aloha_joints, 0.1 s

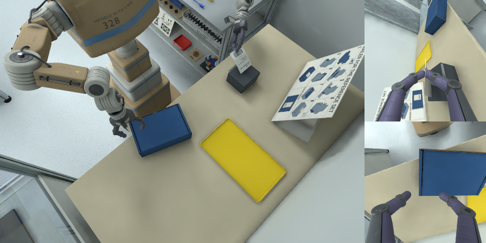R joints 118 33 -120 92 -67 13 79, 482 -285 967, 19 2 -98, 34 94 9, 60, tips 0 -39 146, 0 38 147. L joints 62 75 -87 89 -2 36 89, 488 336 956, 56 -77 -30, -47 0 -88, 0, tips 0 7 145, 0 -6 146. Torso joints 489. Base. Camera 855 -338 1860, -28 24 -93, 68 74 -1
[1.075, 1.310, -1.517, 1.559, -0.033, 0.628, 1.556, 0.00, 0.000, 0.007, 0.145, 0.000, -0.006, 0.146, 2.057, 0.573, -2.098, 1.608, -1.164, 0.219, 1.376, 0.47, 0.000, -0.039, 0.146, 0.000, 0.038, 0.147, 0.489, 0.000, 0.000, 0.000]

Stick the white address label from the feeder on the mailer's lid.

[1.096, 1.268, -1.530, 1.651, -0.048, 0.516, 1.550, 0.00, 0.000, 0.004, 0.144, 0.000, -0.001, 0.144, 2.055, 0.574, -2.098, 1.608, -1.163, 0.217, 1.376, 0.47, 0.000, -0.039, 0.146, 0.000, 0.038, 0.147, 0.489, 0.000, 0.000, 0.000]
